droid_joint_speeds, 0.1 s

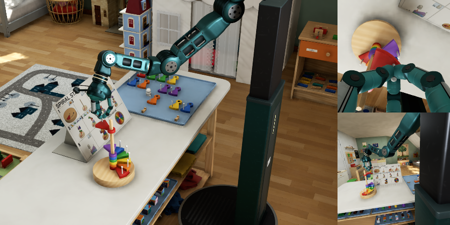R joints -46 47 64 22 -80 144, 453 445 272, 0 -4 -100, -10 -99 4, 0, tips 0 -6 152, 6 3 152, -8 5 152. Torso joints 754. Base. Camera -529 1862 1327, 37 -77 -52, -90 -43 1

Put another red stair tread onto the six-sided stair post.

[0.00, -0.07, -0.28, 0.03, 0.33, -0.14, 1.00, 0.000, 0.000, 0.000, 0.000, 0.000, 0.000, 0.000, 0.000, 0.000, 0.000, 0.000, 0.000, 0.00]
